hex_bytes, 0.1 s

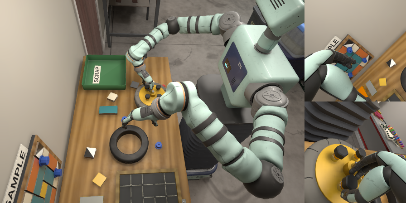R 50 891 707, 1 100 1, 68 0 -73, 30, tips 13 18 104, 20 61 105, 5 61 105. L 14 587 305, 0 100 0, 100 0 7, 81, tips 13 10 103, 20 -89 104, 5 -89 105. Base. Camera 1898, 7 83 56, 100 -9 0

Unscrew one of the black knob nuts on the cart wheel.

8037FC8047F87F7AAA9DB800800800800800800800800800800800800800800800000800800800800800800800800800800800800
